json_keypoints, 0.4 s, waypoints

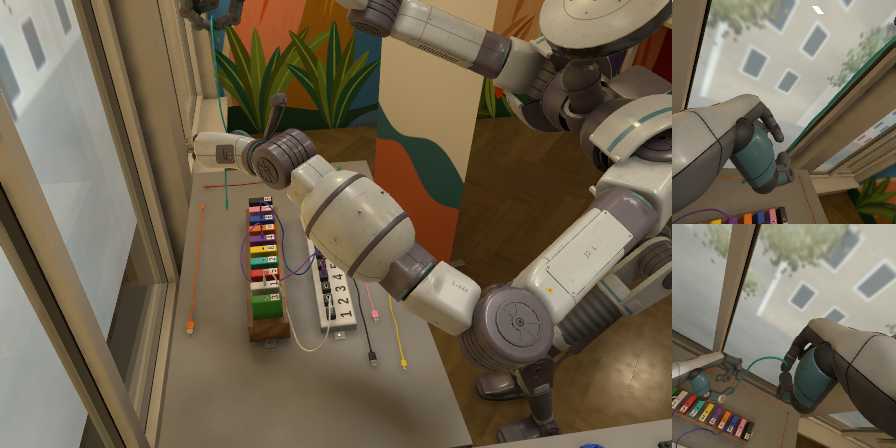R 888 -73 572, 1 -1 -100, 100 0 1, 0, tips 24 45 134, 28 67 137, 9 55 79. L 899 -19 361, 0 -91 -42, -100 0 0, 9, tips 24 -37 133, 26 -79 135, 8 -54 93. Base. Camera 811 942 880, -12 -78 -61, -99 15 0
{"right": {"points": [887.1, -71.9, 692.3, 877.9, -72.7, 572.3, 897.9, -72.8, 572.4], "thumb": [24.0, 45.3, 134.0], "index": [27.9, 66.6, 136.5], "middle": [9.0, 55.2, 79.4]}, "left": {"points": [898.8, 90.1, 412.0, 884.7, -18.6, 361.0, 914.0, -18.4, 361.0], "thumb": [24.1, -37.1, 133.3], "index": [26.1, -79.2, 134.9], "middle": [8.2, -54.3, 92.8]}, "base": [0.0, 0.0, 0.000]}

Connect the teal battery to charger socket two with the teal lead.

{"right": {"points": [887.1, -71.9, 692.4, 877.9, -72.7, 572.3, 897.9, -72.8, 572.5], "thumb": [27.8, 70.4, 118.3], "index": [32.7, 42.5, 118.4], "middle": [9.0, 54.8, 79.6]}, "left": {"points": [899.9, 119.6, 423.2, 885.3, 12.3, 369.3, 915.0, 12.3, 369.5], "thumb": [24.2, -37.1, 133.6], "index": [25.7, -79.5, 135.3], "middle": [8.1, -54.4, 93.0]}, "base": [0.0, -0.1, 0.000]}
